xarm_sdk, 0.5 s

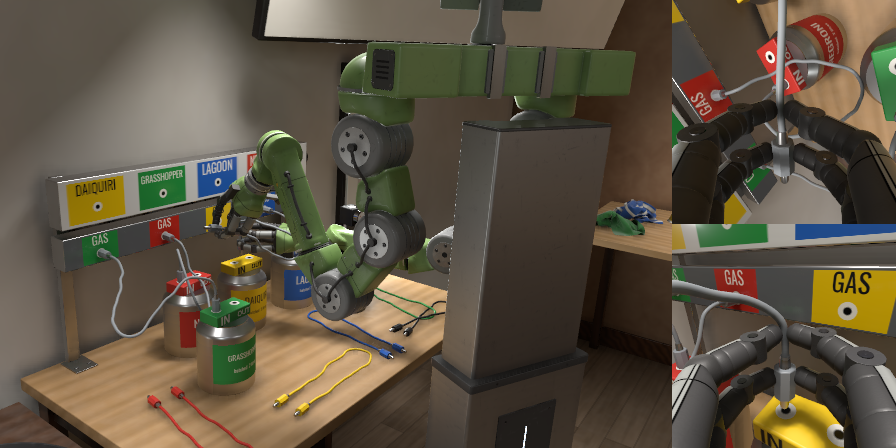R 618 253 264, 57 82 -1, 82 -57 1, 2, tips 18 -8 148, 18 10 148, -18 14 146, -18 -14 145. L 434 360 349, 57 28 -77, -81 7 -58, 3, tips 19 6 148, 18 -12 148, -18 -14 146, -18 14 146. Base. Camera -869 777 767, 84 -45 -28, -46 -89 4
right.set_servo_cartesian([617.6, 253.3, 263.7, 139.6, -89.4, 95.6])
right.set_gripper_position(15)
right.move_thumb(18.1, -8.2, 147.9)
right.move_index(18.4, 10.0, 147.8)
right.move_middle(-18.4, 14.2, 146.1)
right.move_ring(-18.4, -13.6, 145.3)
left.set_servo_cartesian([433.7, 359.9, 348.8, -143.0, 15.2, -83.6])
left.set_gripper_position(18)
left.move_thumb(18.5, 6.1, 147.5)
left.move_index(18.4, -12.5, 147.6)
left.move_middle(-18.4, -14.2, 146.1)
left.move_ring(-18.4, 14.0, 145.7)
base.move(0.0, 0.0, 0.0)

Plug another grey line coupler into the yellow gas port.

right.set_servo_cartesian([630.5, 271.5, 259.4, 174.8, -89.0, 60.3])
right.set_gripper_position(0)
right.move_thumb(18.1, 11.5, 138.1)
right.move_index(18.4, -17.9, 133.0)
right.move_middle(-18.4, -8.4, 135.4)
right.move_ring(-18.4, 6.8, 135.7)
left.set_servo_cartesian([433.8, 360.2, 348.6, -143.0, 15.2, -83.6])
left.set_gripper_position(0)
left.move_thumb(18.5, -13.2, 137.8)
left.move_index(18.4, 15.5, 133.7)
left.move_middle(-18.4, 8.7, 135.4)
left.move_ring(-18.4, -8.2, 136.1)
base.move(0.1, -0.1, 0.0)
